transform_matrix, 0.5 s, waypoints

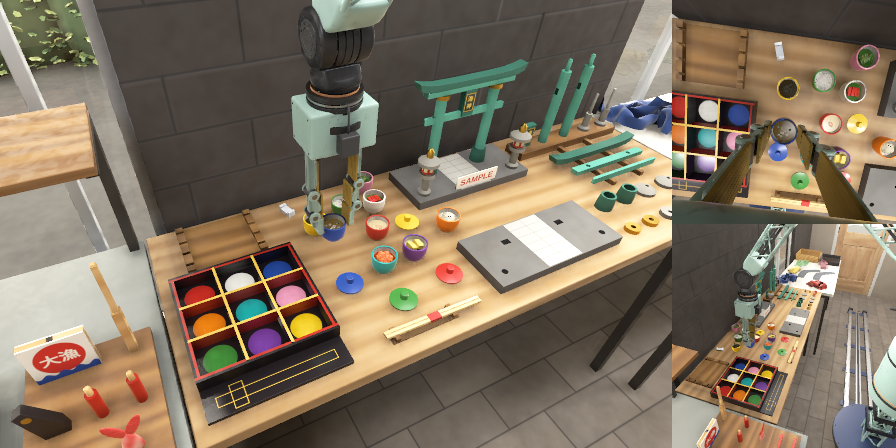R 63 -826 911, 0 -1 -100, -100 0 0, 50. Base. Camera 349 -228 1468, -33 -68 -66, -90 43 1
matrix: 0.001 -1.000 0.000 0.063 -1.000 -0.001 -0.008 -0.826 0.008 0.000 -1.000 0.911; gripper: 0.050
base: 0.000 0.000 0.000

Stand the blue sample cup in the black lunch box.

matrix: 0.002 -1.000 -0.003 0.169 -1.000 -0.002 0.001 -0.828 -0.001 0.003 -1.000 0.911; gripper: 0.045
